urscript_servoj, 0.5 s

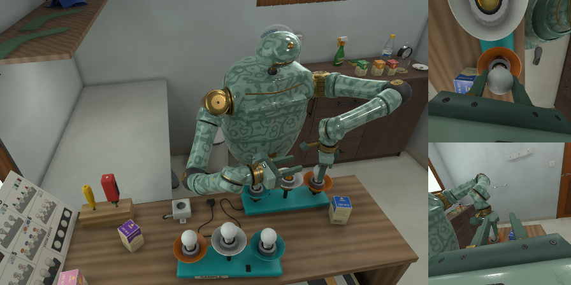R joints 45 30 -12 107 -88 85 110, 478 -105 323, -1 100 0, 100 1 0, 42. L joints 116 28 -106 120 -108 90 -59, 394 86 151, -1 0 -100, -86 52 1, 48. Torso joints 277. Base. Camera 1064 -539 949, -76 22 -61, 31 95 -3
servoj([0.7873, 0.5276, -0.2083, 1.8673, -1.5286, 1.4882, 1.9118]) # right
rq_move(159) # right
servoj([2.0273, 0.4840, -1.8582, 2.0923, -1.8793, 1.5777, -1.0286]) # left
rq_move(143) # left
set_torso([0.277])
set_base([0.000, 0.000, 0.0000])

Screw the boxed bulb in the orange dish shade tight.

servoj([0.7800, 0.5291, -0.2071, 1.8635, -1.5260, 1.4904, 1.9020]) # right
servoj([2.0989, 0.4511, -1.9402, 2.0870, -1.7974, 1.4661, -2.0874]) # left
rq_move(154) # left
set_torso([0.279])
set_base([0.000, 0.000, 0.0005])
